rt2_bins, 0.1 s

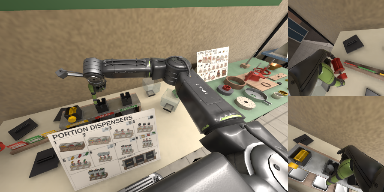R 537 79 249, -5 23 -97, 100 -4 -7, 67, tips 15 -9 124, 15 102 125, 6 44 75, -10 40 66, -21 40 59. L 492 561 149, -5 -6 -100, -62 -78 8, 54, tips 15 0 125, 15 -94 125, 6 -44 63, -10 -42 56, -22 -42 51. Base. Head -21 45. Camera 99 -27 614, 66 -26 -71, -37 -93 0

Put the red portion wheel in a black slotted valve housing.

0 129 109 130 126 128 127 79 128 128 128 128 128 128 128 128 128 128 128 128 128 128 128 129 110 135 128 128 119 151 128 128 128 128 128 128 128 128 128 128 128 128 128 128 128 128 128 128 128 128
